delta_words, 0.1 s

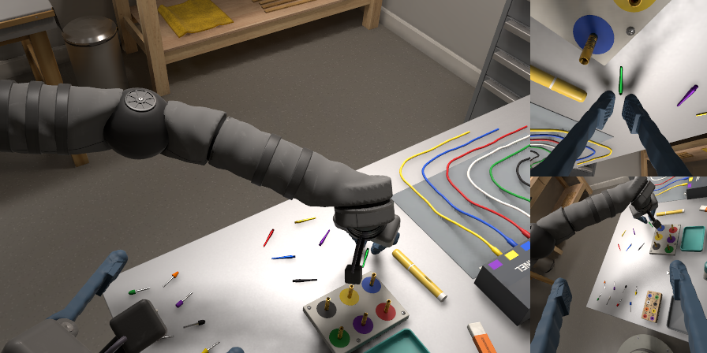R -87 423 243, 29 57 77, 79 31 -53, 124. L 196 770 595, 22 89 39, -88 1 48, 11. Camera 798, 0 71 71, 100 0 0

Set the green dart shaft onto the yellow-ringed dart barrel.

R right 0 L down 8 tipaway 0 close 3
